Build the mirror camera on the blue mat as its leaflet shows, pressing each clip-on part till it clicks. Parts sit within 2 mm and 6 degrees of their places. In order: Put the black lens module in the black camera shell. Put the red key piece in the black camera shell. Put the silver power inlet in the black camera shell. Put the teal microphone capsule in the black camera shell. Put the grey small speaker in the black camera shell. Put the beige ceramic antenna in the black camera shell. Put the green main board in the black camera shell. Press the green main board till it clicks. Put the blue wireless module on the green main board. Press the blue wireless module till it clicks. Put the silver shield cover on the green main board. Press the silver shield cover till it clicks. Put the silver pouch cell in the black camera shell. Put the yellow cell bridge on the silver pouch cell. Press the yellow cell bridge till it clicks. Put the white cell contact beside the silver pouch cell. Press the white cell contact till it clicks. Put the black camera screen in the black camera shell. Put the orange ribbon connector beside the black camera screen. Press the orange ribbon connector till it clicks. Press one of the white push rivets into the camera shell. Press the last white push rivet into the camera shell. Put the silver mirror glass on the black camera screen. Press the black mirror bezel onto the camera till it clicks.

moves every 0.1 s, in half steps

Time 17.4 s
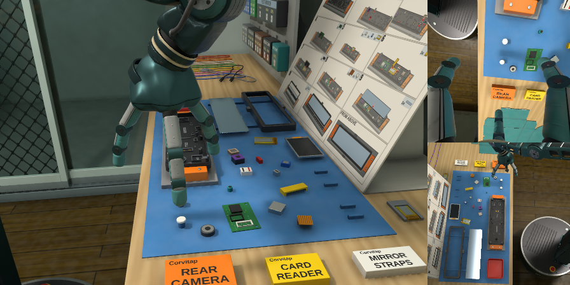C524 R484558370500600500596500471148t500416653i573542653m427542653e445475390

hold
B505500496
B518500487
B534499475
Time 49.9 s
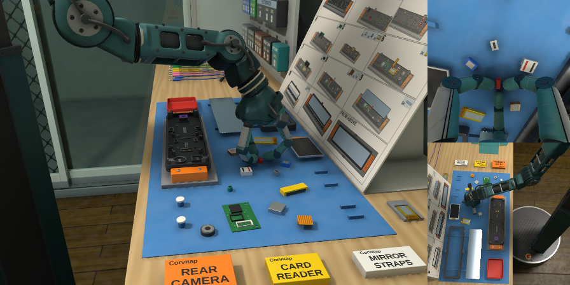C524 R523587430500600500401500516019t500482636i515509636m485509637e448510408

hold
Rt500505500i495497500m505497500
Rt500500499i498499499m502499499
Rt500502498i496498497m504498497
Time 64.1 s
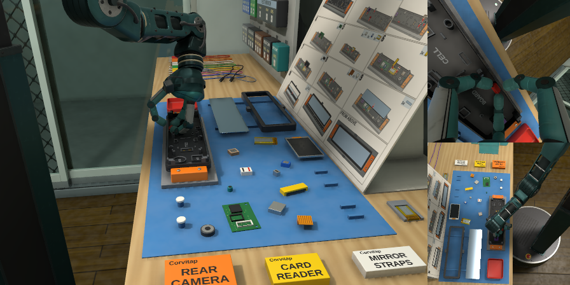C524 R471581462458591495445479581023t500479637i514508634m482511637e447505428

R500496500
R500492500m505497497
R500490500
R500490500t500503498i499499500m504498498
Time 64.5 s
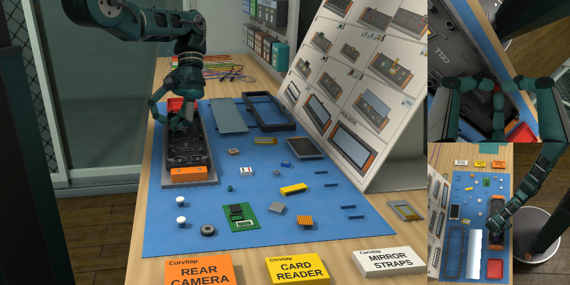C524 R471579462458591495445479581016t500483635i513508634m486508634e447505428

R498494499t500502499i498499500m502499499
R500496500t500500502i501501503m499500503
Rt500499502i501501502m499500502
Rt500502500i498499500m503499500
Rt500501500i499500500m501500500
Ri501500501m500500501
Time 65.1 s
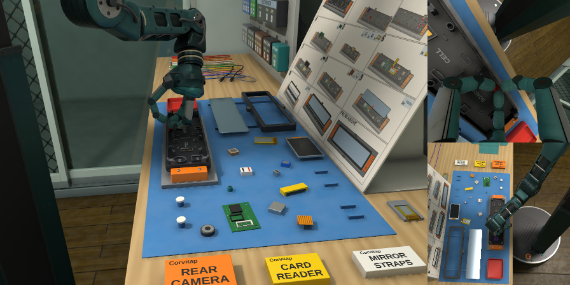C524 R471578462458591495445479581014t500484636i513507636m487508636e447505427

hold
Rt500499501i503501501m498501501
Rt500493500i507504500m494504500
Rt500493500
hold
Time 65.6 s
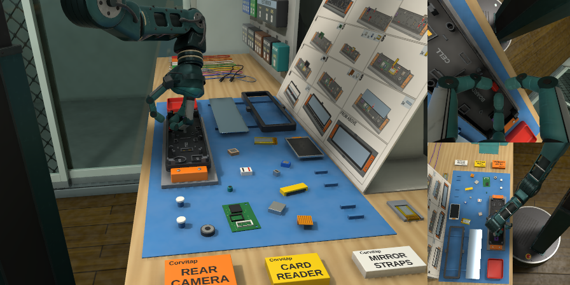C524 R471578462458591495445479581027t500478636i519511636m482511636e447505427

hold
hold
hold
R498504499
R498508499
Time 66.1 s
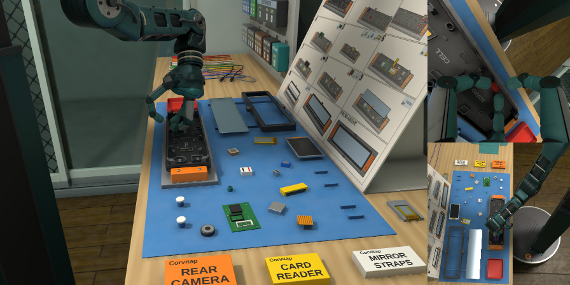C524 R471579462458591495445479581029t500477636i520511636m481511636e447505427

R498510499
R498508499
hold
R498502499
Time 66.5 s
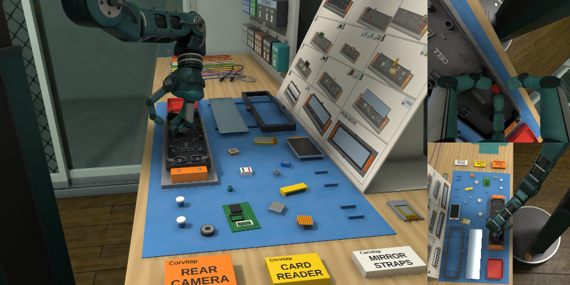C524 R471580462458591495445479581029t500477636i520511636m481511636e447505428

Rt500500501
hold
Rt500501501i499500500m501499500
Rt500505500i496498500m504498500
hold
Rt500500499i496498500m501500500
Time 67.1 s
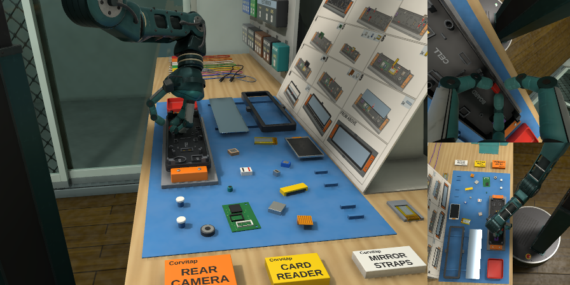C524 R471580461458591495445479581024t500479637i517510636m482511637e447505428

Rt500499499i496498500m500500499
Rt500501498i499500499m503498498
Rt500504499i498499498m506497497
Rt500505498i497498497m507496496
hold
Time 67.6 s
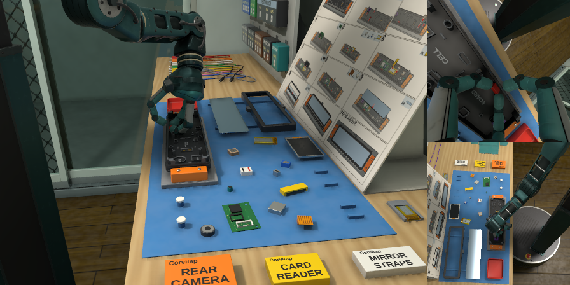C524 R471580462458591495445479581023t500479636i514508635m482511637e447505428

hold
Rt500503498m505497497
Rt500501500i501501501m501499500
Rt500499500i502501501m499500500
Rt500498500i503502501m498501500
Rt500497500i503502500
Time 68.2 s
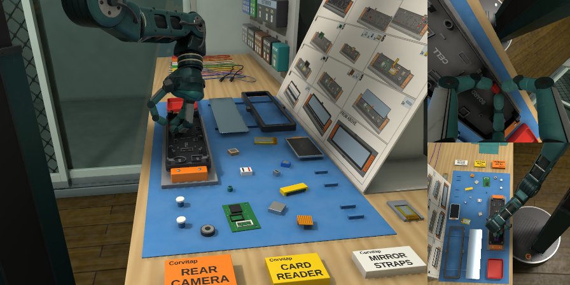C524 R471580462458591495445479581023t500479636i513508634m481511637e447505428

R498500499t500496500i503502500m497502500
Rt500496501
Rt500496501
hold
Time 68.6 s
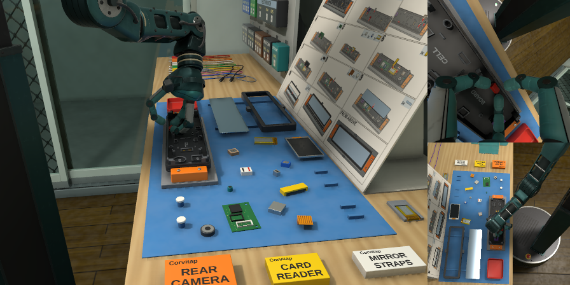C524 R471580462458591495445479581028t500476636i516509634m479512637e447505428

Rt500497501m498501500
R498498499
R498490499m498501501
R499482497499500497500t500498501m498501501
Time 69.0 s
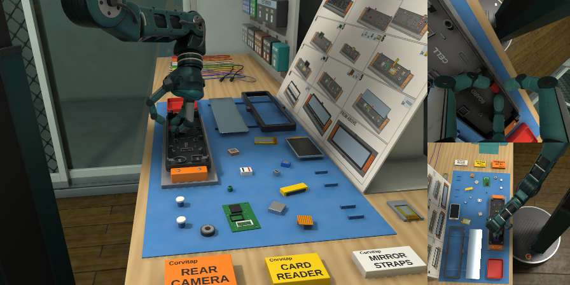C524 R471580462458591495445479581030t500474636i516510634m479512636e447505427

R499480497501500491500
R500480500503500483500t500502500i503502501m501500500
R502482501503500476500
R503484499504500472500t500503499i504502501m501499499
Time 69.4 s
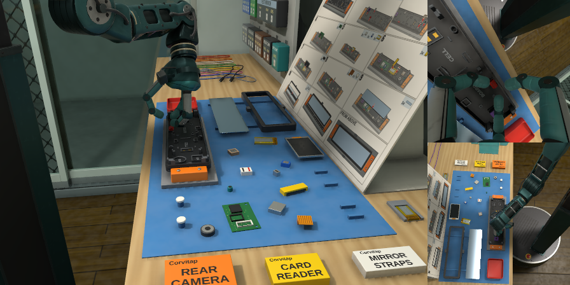C524 R471575461469595497442484580032t500474637i518511635m478513637e442508423

R502486501504502472500i502501501
R502486501503502473500i502501501
R503488499503500476500
R503492499503500480500
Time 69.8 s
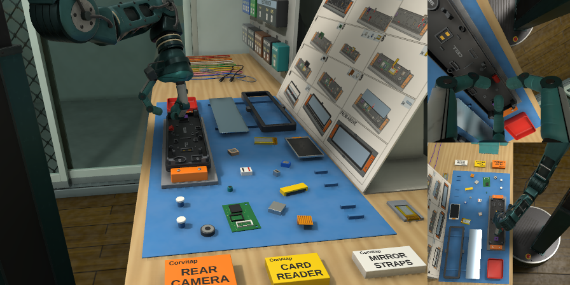C524 R472572461489599499441494580032t500476636i521512636m479512636e436510418

R502494501502500485500
R502494501500500488500
R500496500500500493500
R500498500500500496500
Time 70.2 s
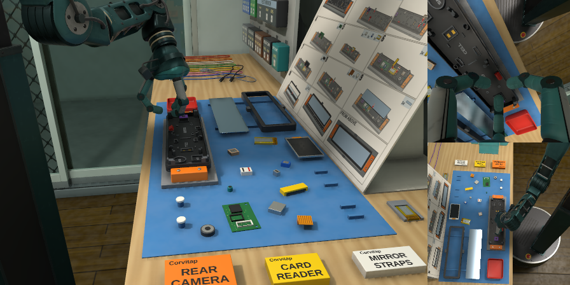C524 R473571462499600500441499581032t500476636i521512636m479512636e434511416

hold
hold
Ri500500501
Rt500496504i503502504m497502504
Rt500482513i516509513m484509513
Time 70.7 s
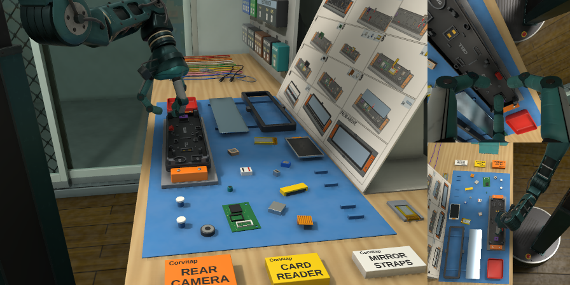C524 R473571462500600500441500580037t500473639i523513639m477513639e434511416

Rt500465517i535520518m465520518
Rt500451512i543525512m457525512
Rt500460503i536521502m464521502
Rt500475498
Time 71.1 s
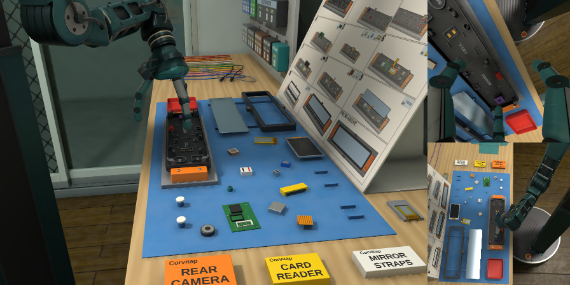C524 R473571462500600500441500580133t500425655i565537654m435538655e434511416

Ri508505498
hold
hold
Rt500509500i496498500m504498500
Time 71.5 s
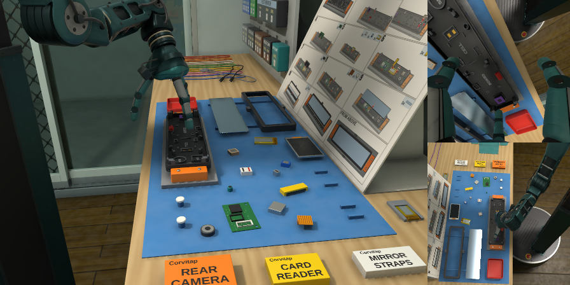C524 R473571462500600500441500580148t500415652i573542652m427542652e434511416

Rt500514500i491495500m509495500
Ri490494500m511494500
Rt500508500i490494500m510494500
Rt500505500i490494500m510494500
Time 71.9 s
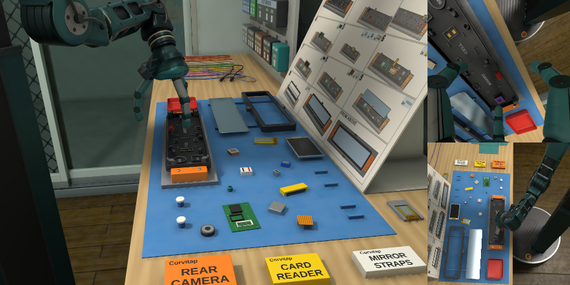C524 R473571462500600500441500580122t500431653i560535653m440535652e434511416

Rt500504500i490494500m511494500
Rt500504500i490494500m510494500
Rt500506500i490494500m510494500
Rt500508500i490494500m511494500
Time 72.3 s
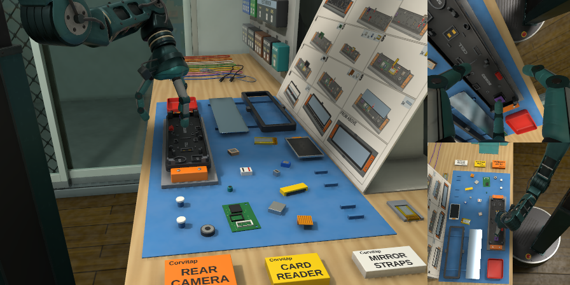C524 R473571462500600500441500580099t500437653i548528653m452527652e434511416

Rt500509500i490494500m510494500
Rt500509500i490494500m510494500
Rt500508500i490494500m510494500
Rt500508500i490494500m510494500
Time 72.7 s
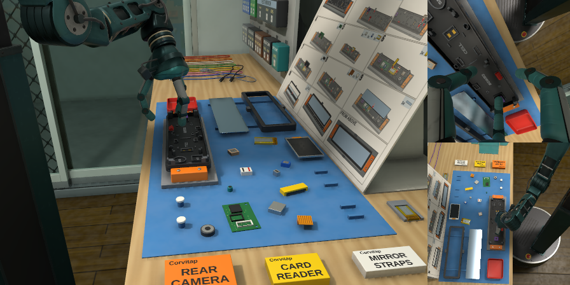C524 R473571462500600500441500580076t500447653i538522653m463521652e434511416

Rt500510500i489494500m510494500
Rt500512500i489494500m510494500
Rt500512500i489494500m510494500
Rt500513500i495497500m505497500
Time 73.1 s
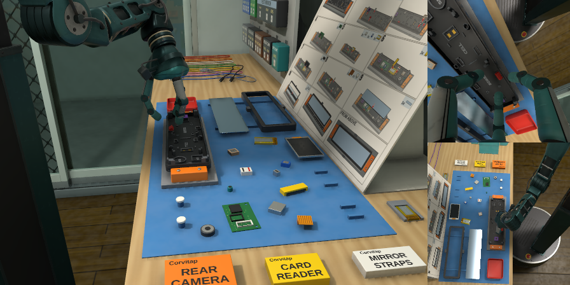C524 R473571462500600500441500580045t500462653i524514653m476514653e434511416

Rt500513500i495497500m505497500
Rt500510499i498499499m501499499
Rt500511496i484491493m516491493
Rt500503500i499499500m501499500
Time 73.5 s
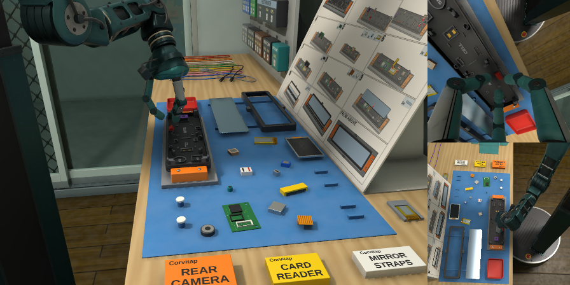C524 R473571462500600500441500580021t500477651i515508650m485509650e434511416

Rt500506498i493496497m506496497
Rt500496502i506504503m494504503
Rt500499501
hold
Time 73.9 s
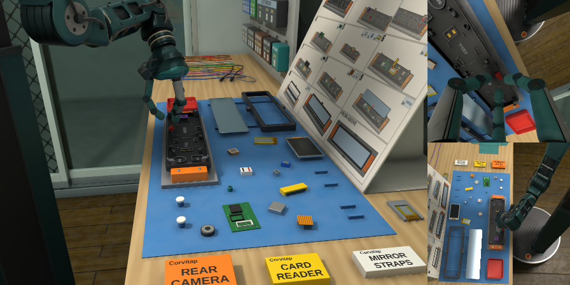C524 R473571462500600500441500580028t500476652i518511652m481511652e434511416

hold
R501500498499500502500
R501502498499500506500
R500504500499500513500
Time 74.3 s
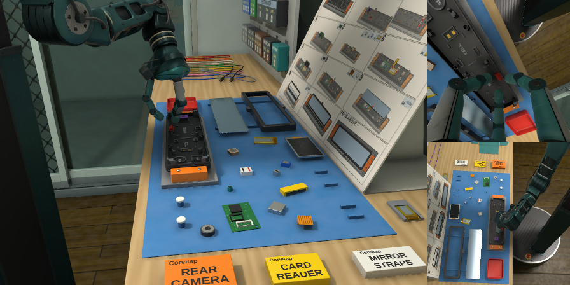C524 R473571461496600499441498580030t500476652i520511652m480511652e434511417

R502504501498500518500
R502504501498500522500
R503506499497500527500
R502506501496500526500
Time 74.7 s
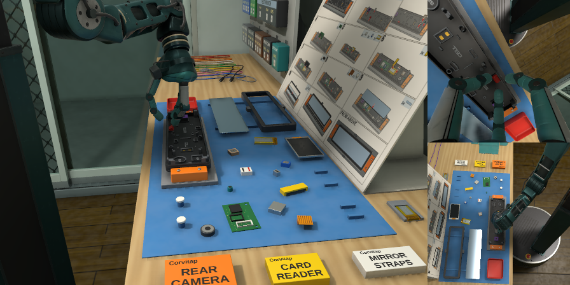C524 R472572462478598498442489581030t500476652i520511652m480511652e439509421

R500506500498500522500
R500506500497500520500
R503506499498500515500
R500510500498500511500
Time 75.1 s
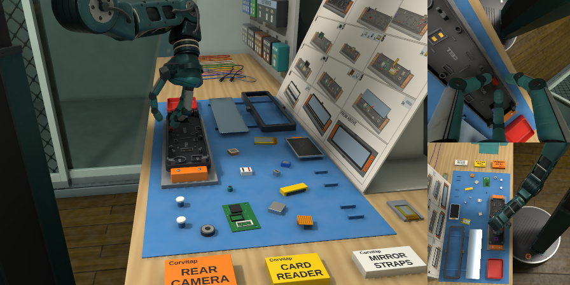C524 R472574462465594496444483581030t500476652i520511652m480511652e444507425

R500514500500500507500
R500516500
R500512500
R500506500
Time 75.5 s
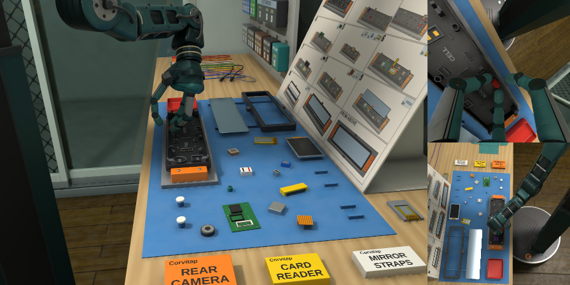C524 R472577462463593496444481581030t500476652i520511652m480511652e445506426

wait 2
Rt500505500i496498500m504498500
R501500503
Rt500505500i496498500m504498500
Rt500505500i496497500m504498500
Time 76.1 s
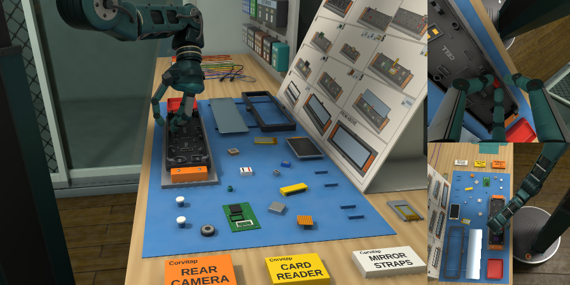C524 R472577462463593496444481581021t500481652i516509652m484509652e446506426

Rt500501499i498499499m502499499
Rt500504498i495497497m505497497
Ri495497497m506497497
Rt500503499i498499499m503498499
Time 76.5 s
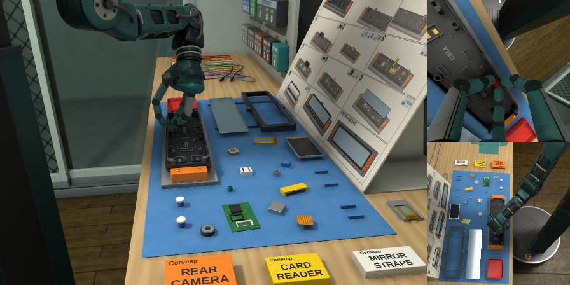C524 R472577462463593496444481581015t500483652i512507650m486508651e446506426

Rm502499499
R500498500
R500496500
R500492500
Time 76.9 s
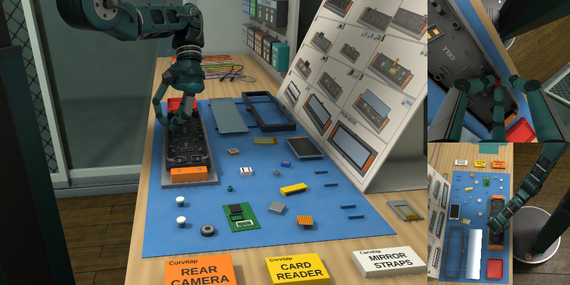C524 R472576462463593496444481581014t500484652i511506650m486508651e446506426

R500492500
R500492500m502499500
R500494500t500501500i499500500m502499500
R500496500t500499502i502501503m498501502
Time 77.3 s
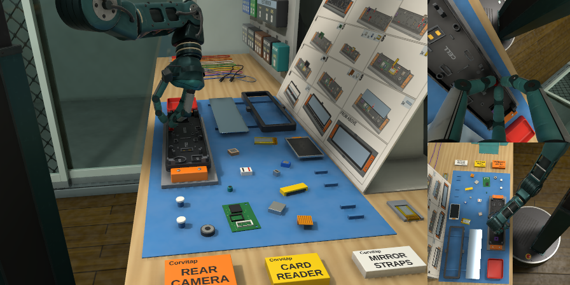C524 R472575462463593496444481581011t500485651i511506650m488507651e445506426

Rt500499501i501501501m499500501
Rt500503499i496498498m504498498
Rt500501500i501500500m500500501
Rt500496500i505503501m496502501
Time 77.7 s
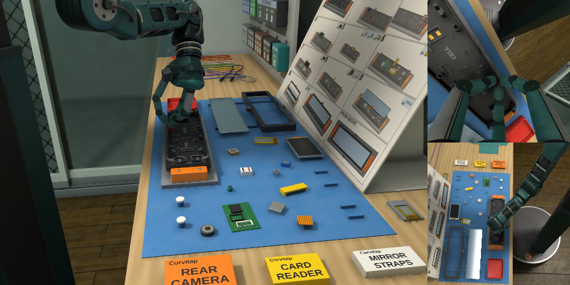C524 R472575462463593496444481581009t500487651i510506650m489506651e445506426

Rt500490501i510506502m491505502
hold
Rm495503500
hold
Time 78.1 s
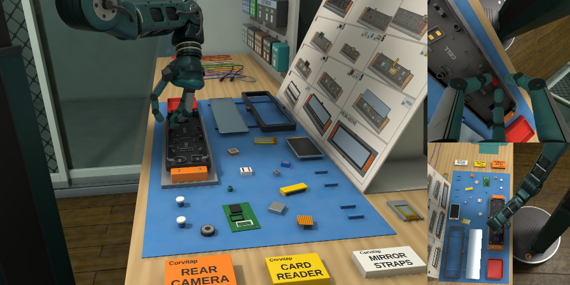C524 R472575462463593496444481581028t500477652i520511652m481511653e445506426

hold
hold
R498506499
R497510498
R497510498
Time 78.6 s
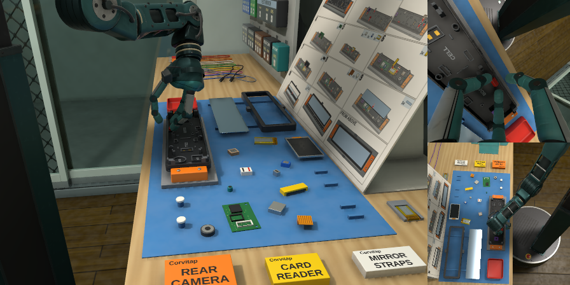C524 R472576462463593496444481581030t500477652i520512652m480512652e445506426

R498508499
R498506499
hold
hold
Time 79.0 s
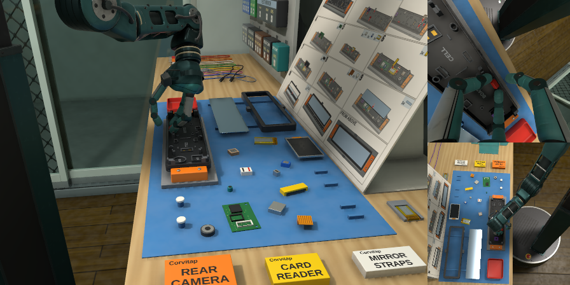C524 R472577462463593496444481581030t500477652i520512652m480512652e445506426

hold
R500498500499500502500t500505500i496497500m504498500
hold
R501500498t500505500i496497500m504498500
Rt500502499i496498498m504498498
